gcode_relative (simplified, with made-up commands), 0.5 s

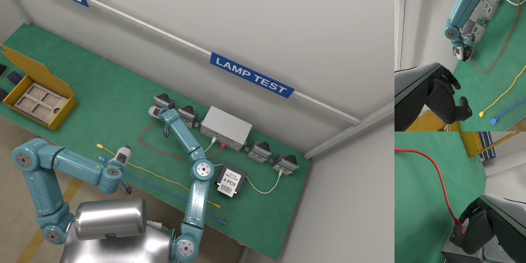R 758 0 35, 37 -11 -92, 28 96 0, 1, tips 20 35 107, 19 57 108, 6 45 63. L 449 93 221, 12 42 -90, -96 27 0, 12, tips 17 -28 106, 18 -66 108, 6 -44 74. Base. Camera 213 -205 1289, 36 0 -93, 15 -99 6

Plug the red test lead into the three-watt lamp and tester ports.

T1 G91 G1 X3.0 Y-2.3 Z-0.1 A0.0 B0.0 C0.0 S0.0
T2 G91 G1 X0.0 Y0.0 Z0.0 A0.0 B0.0 C0.0 S12.2
